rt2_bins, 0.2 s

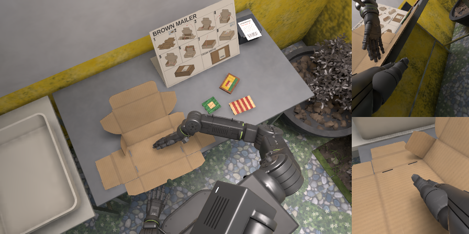R 394 -69 810, -51 40 -76, 80 53 -26, 25, tips 47 87 62, 22 120 82, 4 129 85, -15 123 80, -33 103 72. L 274 110 722, 29 -9 -95, -59 77 -25, 25, tips 46 -87 62, 23 -120 81, 3 -129 85, -15 -122 82, -34 -104 71. Base. Camera 145 100 2050, 28 -22 -93, -62 -78 0

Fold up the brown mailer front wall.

0 128 128 128 128 128 128 177 128 128 128 128 128 128 128 128 128 128 127 128 128 128 127 131 128 151 131 131 124 175 128 128 128 128 128 128 128 128 128 128 128 128 128 128 128 128 128 128
